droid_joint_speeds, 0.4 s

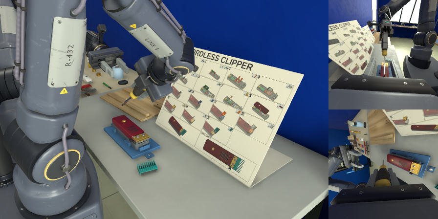R joints -13 13 -9 120 43 56 -30, 352 -40 186, -5 79 -61, 11 -60 -79, 29. L joints 65 26 61 121 38 58 60, 355 95 212, 1 -97 -26, -100 0 0, 42. Torso joints 532. Base. Camera 17 -665 469, 50 74 -44, 82 -57 -3

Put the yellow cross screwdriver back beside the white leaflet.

[0.37, 0.24, 0.03, 0.16, 0.71, 0.25, -0.71, 0.89, -0.39, 0.21, -0.04, 0.13, 0.11, -0.49, -0.03, 0.62, 0.000, 0.000, 0.000, 0.000]
